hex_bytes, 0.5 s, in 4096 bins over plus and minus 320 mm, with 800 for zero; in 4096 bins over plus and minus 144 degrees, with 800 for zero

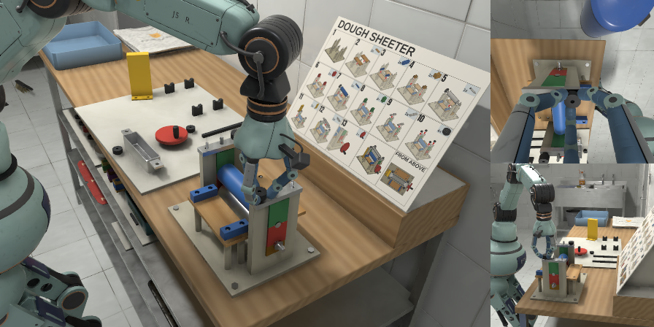R 37 458 593, -1 100 1, -100 -1 -5, 20, tips 0 -16 145, 15 9 145, -19 8 146. Base. Camera 660, 1 56 83, 100 -2 0

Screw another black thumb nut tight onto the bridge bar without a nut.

803802801804800879D0F80079182F88883B84276B84D849800800800
